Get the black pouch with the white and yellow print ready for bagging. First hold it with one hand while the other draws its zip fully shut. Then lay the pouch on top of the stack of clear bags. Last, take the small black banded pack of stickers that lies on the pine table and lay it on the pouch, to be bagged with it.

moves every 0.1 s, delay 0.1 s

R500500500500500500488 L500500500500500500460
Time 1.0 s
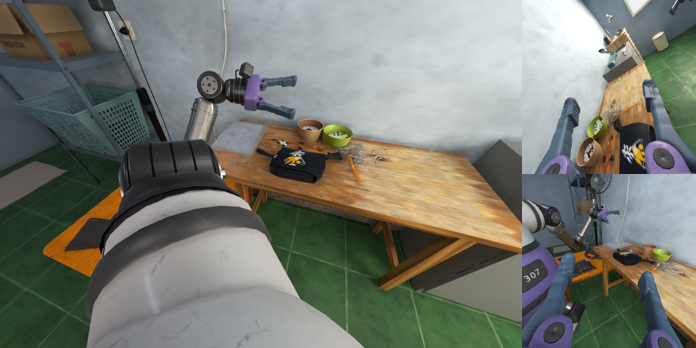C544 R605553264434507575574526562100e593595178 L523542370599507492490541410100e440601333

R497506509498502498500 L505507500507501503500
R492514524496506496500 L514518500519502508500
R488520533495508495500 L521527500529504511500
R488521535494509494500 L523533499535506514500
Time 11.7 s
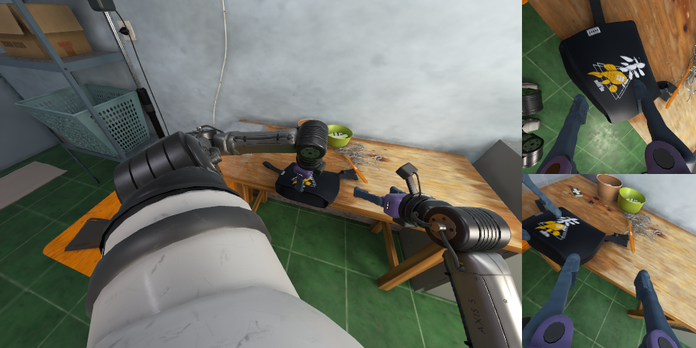C543 R581594333499556583600500502088e577596214 L538605358515593534562465570071e456574362

R499501501 L501499524497524508500
R494504508e502495505 L502502526497525506500
R488508516500499500500e504490509 L502505527497525506500
R485509519500498500500e504488511 L502506527498525506500
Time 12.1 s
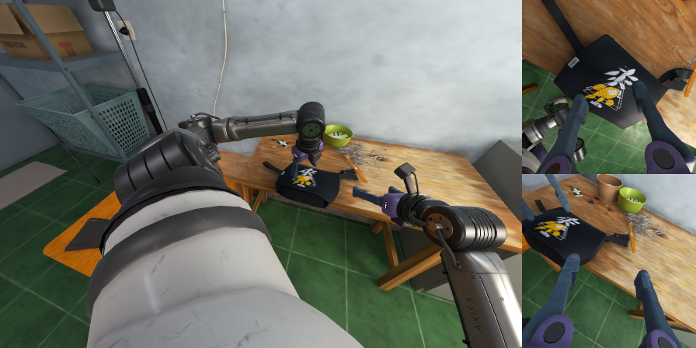C543 R580595335499556583600500502088e577595215 L539604369512597522587479544071e453566365

R485510519500498500500e503488511 L503507527498525506500
R486510519501498500500e502488512 L503506527498525506500
R486509519501498500500e501487513 L503506527498526506500
R486509518500498500500e500487513 L502506527498526506500
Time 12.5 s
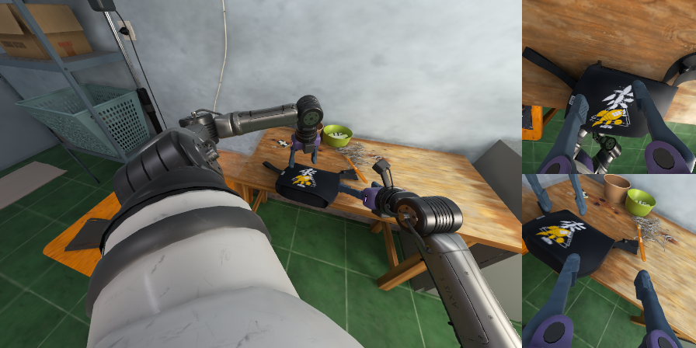C544 R573599343496555583600500505088e578589220 L540607381510599513599489509071e455565366

R485509518500498500500e498487514 L502507527497525506500
R485509519501498500500e494489515 L502506528498525506500
R486509518e493490515 L503505526498524505500
R492505510500499500500 L501503515499515503500
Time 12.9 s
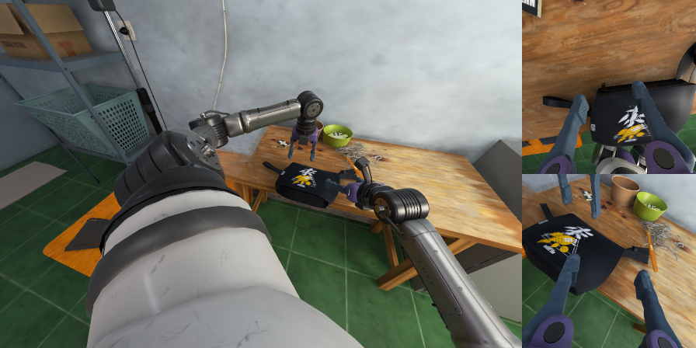C544 R566604352494555583600500508088e577584226 L541610393505600506596497471071e462567366

hold
L500500500
hold
hold
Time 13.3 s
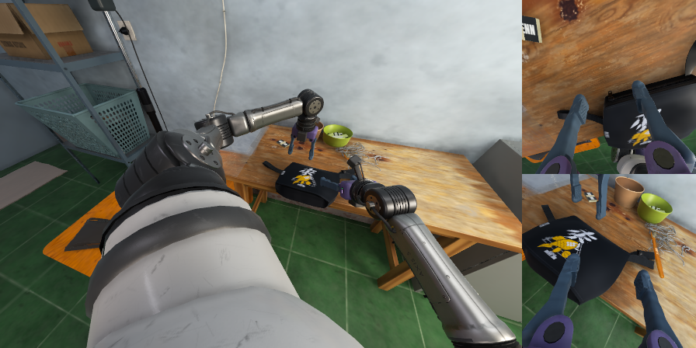C543 R564605354493555583600500508088e576582229 L541610397503600505591500458071e465567367

Re506493500
R500500500e512485500
Re514481501
Re514481502
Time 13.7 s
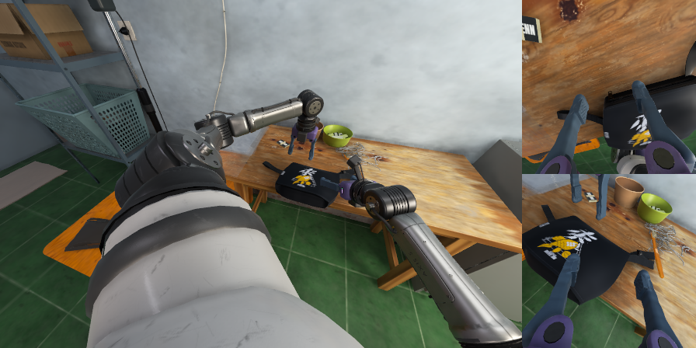C543 R564605354493555583600500509088e578579229 L541611397503600505591500458071e465567367

R501511504e506484506
R500526511e491494511 L500499500
R499530513
R499527508
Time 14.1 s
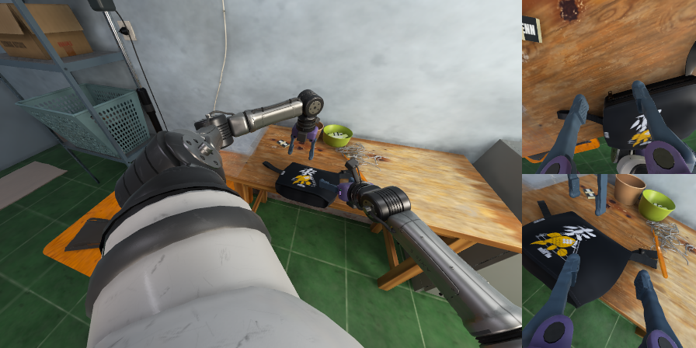C543 R565610357493555583600500508088e580573232 L541611397503600505591500458071e465567367

R500522503
R500519500
R500514500
hold
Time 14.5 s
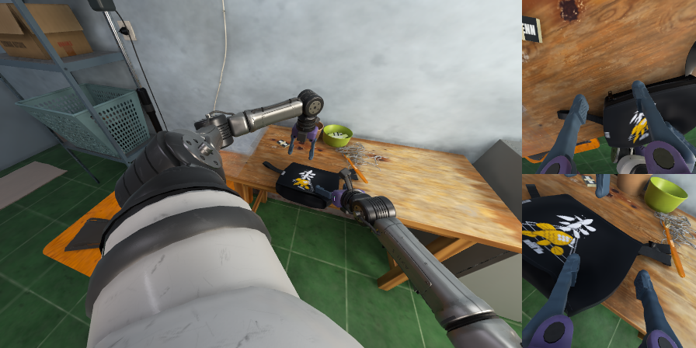C544 R564621359493555583600500509088e574576234 L541610397503600505591500458071e465567367

R500501500
hold
R500501500500500500460
R500500500500500500460
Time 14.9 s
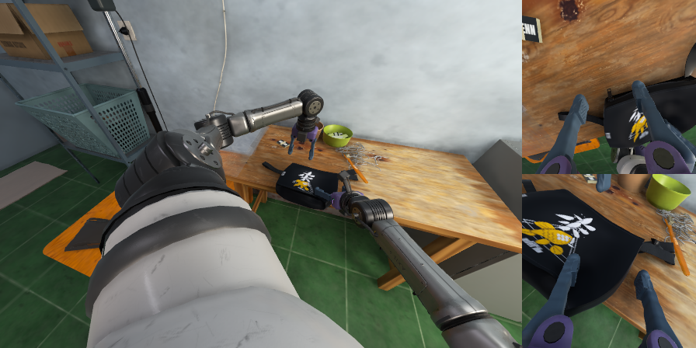C543 R564622359493555583600500509088e574576234 L541611397503600505591500458071e465567367

R500499500500500500460
R501499500500500500460
R501500500500500500490
R500500500500500500490
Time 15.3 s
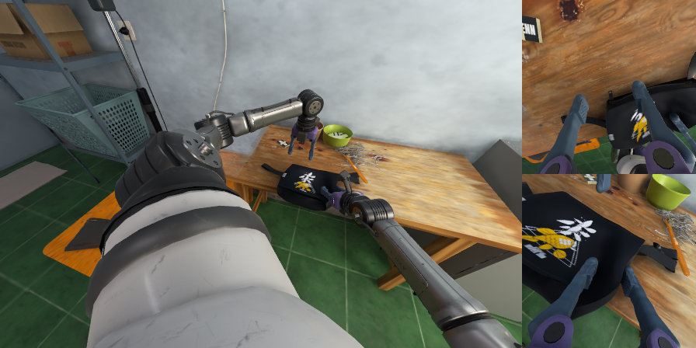C544 R564622359492555583600501509037e574576234 L541611397503600505591500458071e465567367

R500500500500500499490
R500500500500500499490
R500500500500500500490
R500500501500500500490
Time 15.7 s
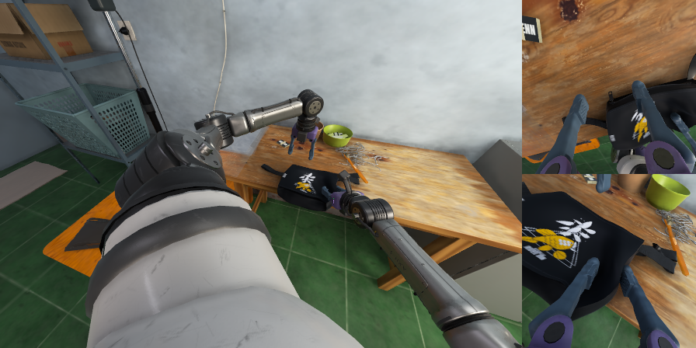C544 R564622359493555583600500509033e574576234 L541611397503600505591500458071e465567367

R500500501500500500490
R500500500500500500490
R500500500500500500490
R500501500500500500490
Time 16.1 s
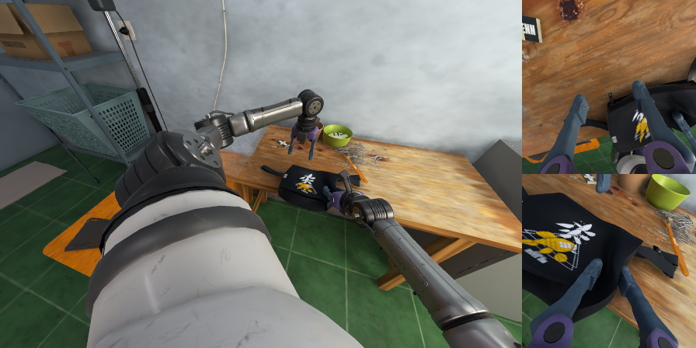C544 R564621359493555583600500508018e574576234 L541611397503600505591500458071e465567367

R500501500500500500493
R500501500500500500493
R500500500500500500493
hold
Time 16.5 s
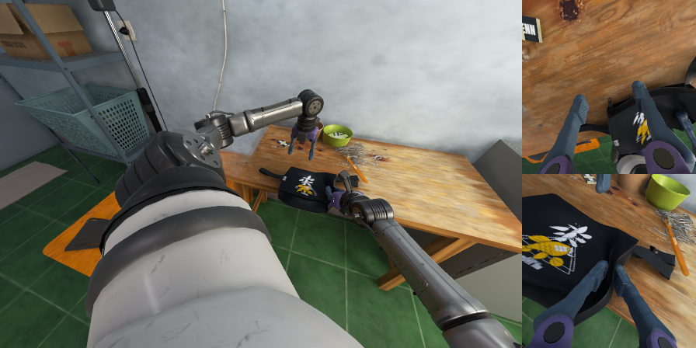C543 R564622359493554584600500508006e574576234 L541611397503600505591500458071e465567367

hold
hold
L499502499500499501460
L493510493499496501460
L488518486497493501460
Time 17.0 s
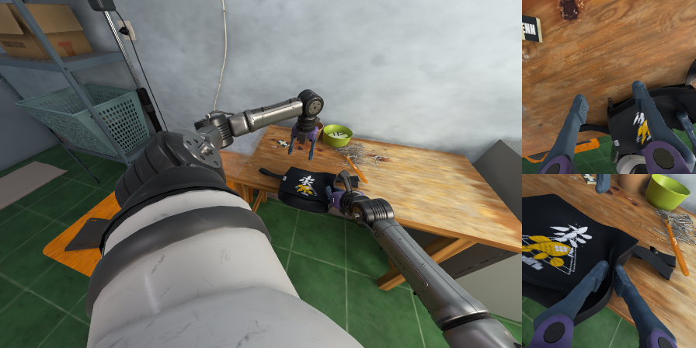C543 R564622359493554584600500508005e574576234 L541611397502600505591500459070e465567367

L486519484497492501500
L488519486497493501500
L492517490498496501500
L496514494
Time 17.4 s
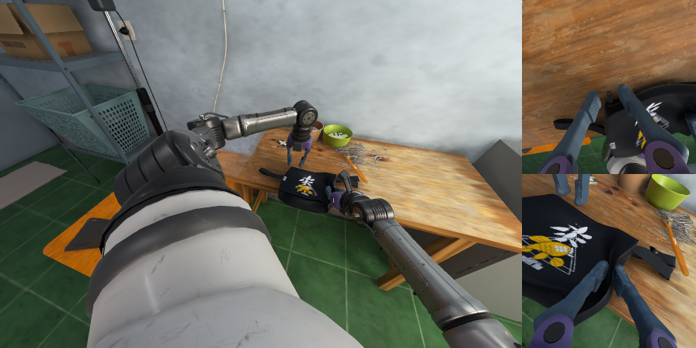C544 R564621359493554584600500508005e574576234 L536618391500600502595500468030e459567365

L497513496
L498511497
L500507498
hold
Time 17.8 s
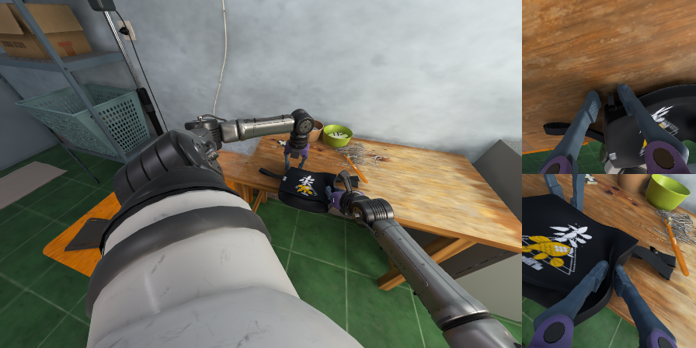C544 R564622359493555584600500508005e574576234 L534625388500600500595500470030e457568365

hold
R500501500
L500501500500500500471
L500500500
